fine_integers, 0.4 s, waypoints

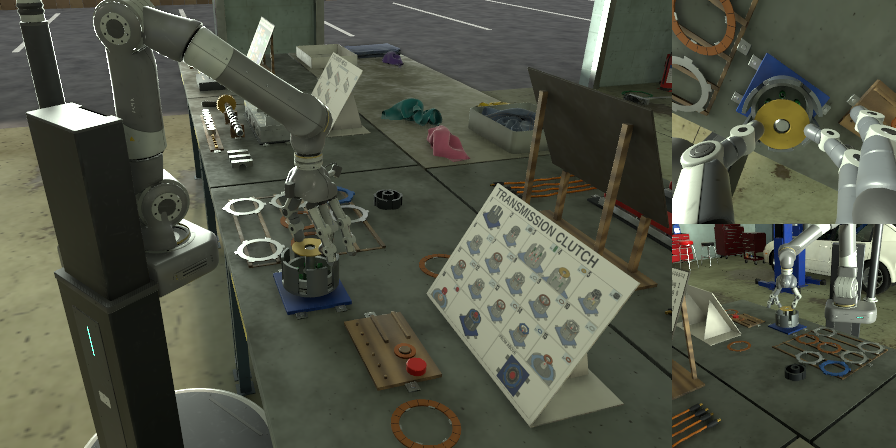R 233 -317 987, -1 -2 -100, -7 -100 2, 54, tips 0 -39 176, 30 95 176, 0 38 178, -30 95 176. Base. Camera -611 -1086 1601, 69 57 -45, 64 -77 0
23312,-31713,98744,31230,-1072,-145,5428,0,-3927,17570,3034,9509,17590,0,3831,17841,-3034,9477,17637,0,0,0

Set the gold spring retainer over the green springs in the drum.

23312,-31757,96209,31174,-1088,-64,3902,0,-3284,17434,3034,9539,17579,0,2659,17594,-3034,9500,17625,56,-1,-3
